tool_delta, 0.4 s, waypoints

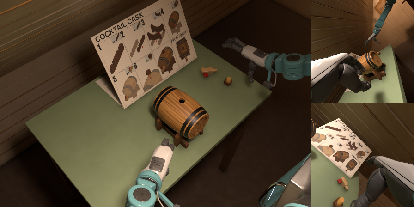R 312 811 807, -34 86 37, -59 -50 63, 96, tips 15 -36 106, 21 129 107, 4 131 108. L 39 806 407, 15 87 48, -25 50 -83, 33, tips 15 -23 125, 21 -71 125, 4 -71 126. Base. Camera 1705, 1 80 60, 100 -1 0

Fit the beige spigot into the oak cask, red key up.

R498508509506500507500t500510509i500490508m500490508 L501497499505505494507t500504500i500496500m500496500 B500500500
